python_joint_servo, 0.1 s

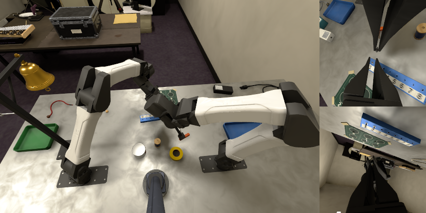R joints 67 -13 130 23 134 10, 282 -67 920, 82 15 -55, -42 80 -42, 6. L joints 35 44 67 71 40 48, 316 -64 902, -46 -61 -64, -38 79 -48, 12. Camera -86 -7 1437, 60 -6 -80, -9 -100 0
right.servo_j([1.169, -0.224, 2.277, 0.395, 2.346, 0.175])
right.gripper.move(0.006)
left.servo_j([0.610, 0.777, 1.170, 1.241, 0.700, 0.834])
left.gripper.move(0.012)

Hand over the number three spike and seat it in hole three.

right.servo_j([1.135, -0.200, 2.232, 0.435, 2.204, 0.065])
right.gripper.move(0.004)
left.servo_j([0.564, 0.771, 1.198, 1.142, 0.663, 0.712])
